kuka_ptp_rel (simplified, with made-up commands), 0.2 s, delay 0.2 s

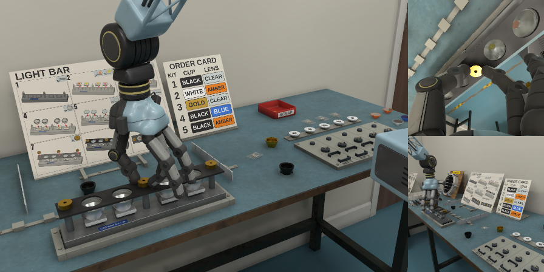R joints -78 46 -33 100 34 45 157, 461 559 907, 0 1 -100, -63 -78 0, 19, tips 0 -23 175, 30 94 176, 0 20 178, -30 94 176. Torso joints 523. Base. Camera -289 663 1308, 88 -28 -39, -32 -95 -4

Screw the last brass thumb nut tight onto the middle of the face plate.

PTP_REL {A1 0.05, A2 0.05, A3 0.03, A4 -0.08, A5 -0.02, A6 0.04, A7 0.03}
GRIP(4.1)
